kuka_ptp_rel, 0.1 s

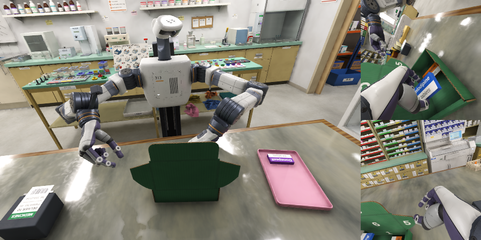R joints 71 49 -51 100 60 -61 84, 673 -182 225, 29 69 -67, 92 -38 0, 11, tips 15 28 124, 15 65 125, 6 44 75, -10 40 66, -21 39 59. L joints 83 34 -75 82 101 -63 -59, 632 76 110, 34 -3 -94, 11 99 0, 29, tips 15 -16 124, 15 -76 125, 6 -45 62, -11 -42 56, -22 -42 51. Torso joints 574. Base. Camera 1041 -15 569, -84 7 -53, 12 99 -5

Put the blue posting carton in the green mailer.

R: PTP_REL {A1 -0.02, A2 0.01, A3 0.01, A4 -0.05, A5 0.04, A6 0.05, A7 -0.05}
R: GRIP(11.2)
L: PTP_REL {A1 0.01, A2 -0.20, A3 -0.03, A4 -0.06, A5 -0.11, A6 0.03, A7 0.16}
L: GRIP(14.2)
